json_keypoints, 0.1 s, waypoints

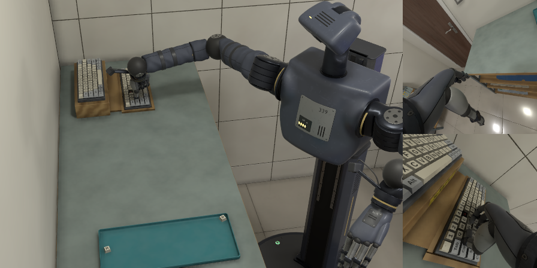R 160 -784 24, 0 0 -100, -69 -73 0, 6, tips 17 32 106, 18 63 108, 7 43 68, -10 41 60, -22 41 54. L 460 351 223, 0 0 -100, -100 0 0, 96, tips 15 12 123, 21 -106 124, 4 -106 125, -13 -107 122, -28 -104 102. Base. Camera 1396 694 1284, -59 -54 -61, -68 74 1
{"right": {"points": [159.6, -783.8, 144.3, 168.7, -774.4, 24.3, 150.7, -793.4, 24.3], "thumb": [17.4, 31.8, 106.2], "index": [18.0, 62.6, 108.2], "middle": [6.6, 43.3, 68.0], "ring": [-10.0, 41.2, 59.9], "little": [-22.1, 41.1, 54.1]}, "left": {"points": [460.0, 350.6, 343.1, 402.0, 350.5, 223.2, 518.0, 350.6, 223.1], "thumb": [15.1, 12.0, 123.1], "index": [21.1, -105.7, 124.2], "middle": [4.0, -106.2, 125.3], "ring": [-12.5, -106.9, 121.5], "little": [-28.1, -104.4, 102.2]}, "base": [0.0, 0.0, 0.000]}

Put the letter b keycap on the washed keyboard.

{"right": {"points": [163.3, -780.4, 154.3, 172.6, -770.8, 34.3, 154.2, -790.3, 34.3], "thumb": [17.3, 32.2, 106.2], "index": [18.0, 61.9, 108.2], "middle": [6.6, 43.6, 67.8], "ring": [-10.0, 41.2, 60.9], "little": [-21.8, 41.5, 54.0]}, "left": {"points": [460.5, 350.2, 343.0, 402.5, 350.1, 223.0, 518.5, 350.2, 223.0]}}
